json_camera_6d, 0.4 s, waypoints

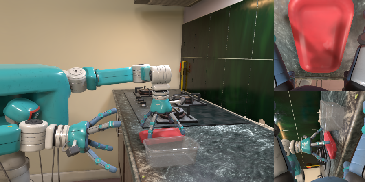R -60 132 561, 97 8 21, -22 58 79, 126, tips 0 -86 115, 86 0 115, 0 86 115, -86 0 115. L 94 150 771, 5 98 19, 83 7 -55, 126, tips 0 86 115, 88 0 114, 0 -87 114, -87 0 114. Camera 317, 1 -98 -18
{"right": {"position": [-0.060, 0.132, 0.561], "rotation": [0.056, 0.814, -0.579, -0.216, 0.576, 0.789], "gripper": 0.126, "thumb": [0.000, -0.086, 0.115], "index": [0.086, 0.000, 0.115], "middle": [0.000, 0.086, 0.115], "ring": [-0.086, 0.000, 0.115]}, "left": {"position": [0.094, 0.150, 0.771], "rotation": [0.557, -0.185, 0.810, 0.829, 0.070, -0.554], "gripper": 0.126, "thumb": [0.000, 0.086, 0.115], "index": [0.088, 0.000, 0.114], "middle": [0.000, -0.087, 0.114], "ring": [-0.087, 0.000, 0.114]}}

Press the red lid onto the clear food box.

{"right": {"position": [-0.060, 0.132, 0.561], "rotation": [0.056, 0.814, -0.579, -0.216, 0.576, 0.789], "gripper": 0.126, "thumb": [0.000, -0.086, 0.115], "index": [0.086, 0.000, 0.114], "middle": [0.000, 0.086, 0.115], "ring": [-0.086, 0.000, 0.115]}, "left": {"position": [0.093, 0.170, 0.775], "rotation": [0.558, -0.183, 0.809, 0.829, 0.069, -0.555], "gripper": 0.126, "thumb": [0.000, 0.086, 0.115], "index": [0.085, 0.000, 0.115], "middle": [0.000, -0.086, 0.115], "ring": [-0.085, 0.000, 0.115]}}
